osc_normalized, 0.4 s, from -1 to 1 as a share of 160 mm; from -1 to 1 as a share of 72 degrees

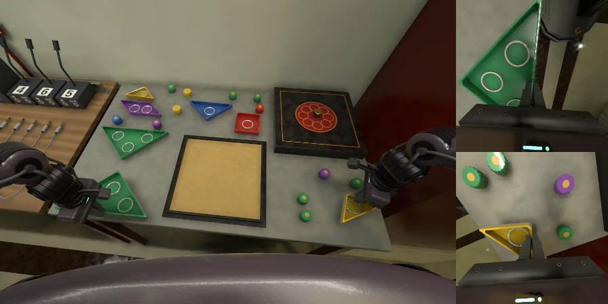R 351 -421 867, 0 0 -100, 90 -44 0, 3. L 328 384 867, -1 0 -100, -99 12 1, 4. Base. Camera 123 -2 1496, 55 -1 -84, -3 -100 0

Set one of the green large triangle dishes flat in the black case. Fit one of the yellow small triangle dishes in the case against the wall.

[0.209, 0.516, 0.015, -0.002, 0.004, 0.407, 0.99, 0.005, -0.415, 0.010, 0.000, 0.000, 0.000, 1.00, 0.000, 0.000, 0.000]
